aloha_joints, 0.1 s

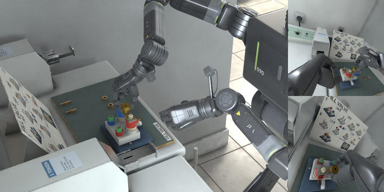R joints 116 44 -121 113 64 -73 98, 492 -223 142, 0 0 -100, 91 -41 0, 13, tips 15 27 124, 16 66 125, 7 45 63, -10 43 56, -22 42 51. L joints 68 37 -69 127 36 -60 116, 430 -42 214, 7 -81 -58, -100 -8 0, 6, tips 15 -31 124, 15 -63 126, 6 -43 74, -10 -40 66, -21 -39 59. Torso joints 375. Base. Camera 1008 991 1141, -35 -73 -59, -89 46 -3
[1.191, 0.649, -1.205, 2.213, 0.630, -1.040, 2.016, 0.07, 0.015, -0.031, 0.124, 0.015, -0.063, 0.126, 0.006, -0.043, 0.074, -0.010, -0.040, 0.066, -0.021, -0.039, 0.059, 2.030, 0.773, -2.119, 1.980, 1.114, -1.274, 1.717, 0.14, 0.015, 0.027, 0.124, 0.016, 0.066, 0.125, 0.007, 0.045, 0.063, -0.010, 0.043, 0.056, -0.022, 0.042, 0.051, 0.375, 0.000, 0.000, 0.000]

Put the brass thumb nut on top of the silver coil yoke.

[1.194, 0.648, -1.205, 2.212, 0.633, -1.040, 2.015, 0.07, 0.016, -0.031, 0.124, 0.015, -0.062, 0.125, 0.006, -0.043, 0.074, -0.010, -0.040, 0.066, -0.021, -0.039, 0.059, 1.998, 0.622, -2.096, 1.867, 1.250, -1.528, 2.089, 0.00, 0.018, 0.042, 0.120, 0.018, 0.052, 0.121, 0.007, 0.045, 0.063, -0.010, 0.043, 0.056, -0.022, 0.042, 0.050, 0.374, 0.000, 0.000, 0.000]
